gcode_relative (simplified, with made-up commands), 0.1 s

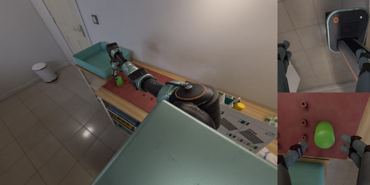R 642 -435 973, 0 0 -100, -29 96 0, 65, tips 0 -42 145, 12 41 146, -12 41 146. L 146 259 788, -5 -4 -100, -16 -99 4, 126, tips 0 75 145, 12 -74 147, -12 -74 147. Base. Head -50 51. Camera 101 -59 1522, 40 -48 -78, -77 -64 0

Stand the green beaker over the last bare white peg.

T1 G91 G1 X-0.7 Y-0.4 Z-8.1 A0.0 B0.0 C0.0 S65.7
